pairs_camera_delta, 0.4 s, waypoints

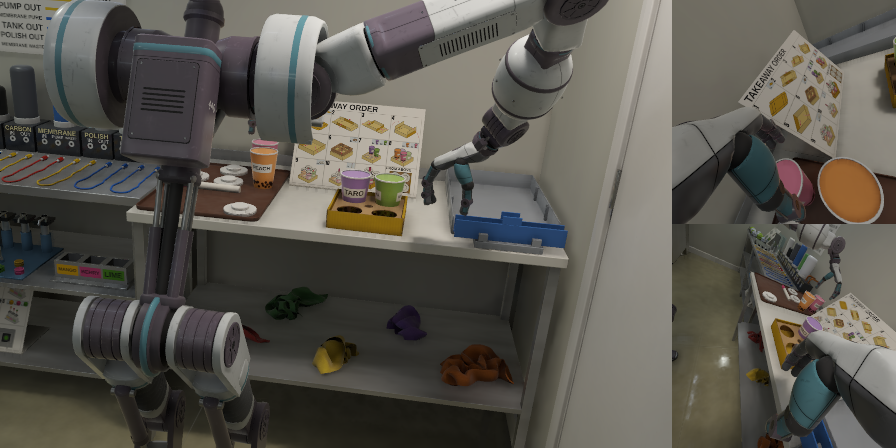R 278 -53 1628, -6 94 35, -73 -28 62, 82, tips 21 7 153, 30 109 155, 6 109 155. L -221 -317 2130, -7 93 35, -84 14 -53, 102, tips 21 3 153, 30 -120 155, 6 -119 155. Base. Camera 1452, 6 -93 -35

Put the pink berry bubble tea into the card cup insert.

R: position x=+0 y=+1 z=+0 rotation rx=+0.0 ry=+0.0 rz=+0.1 grip=+1 thumb thumb_x=+0 thumb_y=+0 thumb_z=+0 index index_x=+0 index_y=+0 index_z=+0 middle middle_x=+0 middle_y=+0 middle_z=+0 | L: position x=-12 y=+1 z=+30 rotation rx=+0.5 ry=+0.3 rz=+0.3 grip=-1 thumb thumb_x=+0 thumb_y=-1 thumb_z=+0 index index_x=+0 index_y=+0 index_z=+0 middle middle_x=+0 middle_y=+0 middle_z=+0 | base forward=+0 left=+0 turn_left=+0.0
